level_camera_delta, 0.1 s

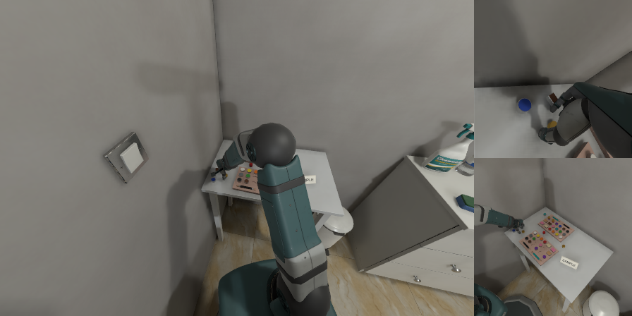R -82 672 585, 0 100 0, -39 0 92, 23, tips 15 20 124, 15 73 125, 7 44 74. Base. Camera 687, 0 68 73, 100 0 0

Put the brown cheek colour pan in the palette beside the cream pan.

R501492500500500500499t500500500i500500500m500500500 B500500500
